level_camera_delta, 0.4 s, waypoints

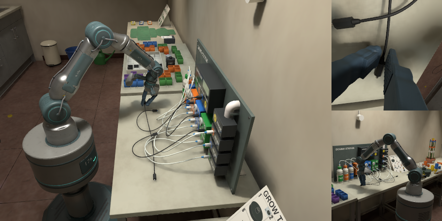R -133 804 1268, -30 95 2, -95 -30 -7, 11. Base. Camera 849, 0 56 83, 100 -1 0

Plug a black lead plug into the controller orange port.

R536391440494552490489 B500500500
